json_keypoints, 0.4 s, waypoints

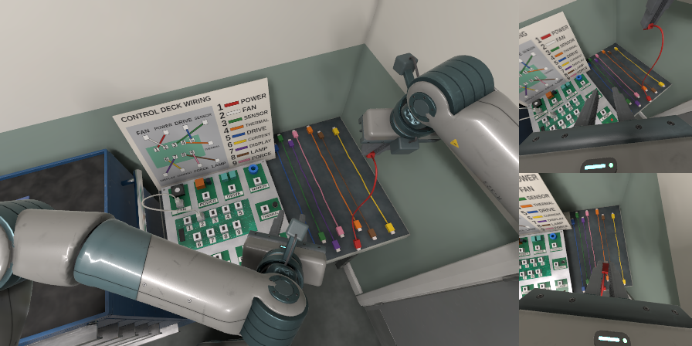R 661 -462 306, 32 -1 -95, -5 -100 -1, 15. L 526 -273 259, 69 -20 -70, -27 -96 0, 34. Base. Camera 335 -225 805, 49 2 -87, -4 -100 -5
{"right": {"points": [622.4, -460.5, 419.4, 662.0, -444.4, 305.9, 660.1, -479.1, 305.7]}, "left": {"points": [443.2, -249.9, 342.3, 519.0, -299.2, 258.9, 533.4, -247.4, 258.8]}, "base": [0.0, 0.0, 0.000]}

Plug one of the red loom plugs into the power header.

{"right": {"points": [622.3, -476.9, 509.1, 644.8, -476.9, 390.8, 635.1, -494.9, 390.7]}, "left": {"points": [443.2, -249.7, 342.2, 519.0, -299.0, 258.9, 533.4, -247.2, 258.7]}, "base": [-0.1, 0.2, 0.000]}
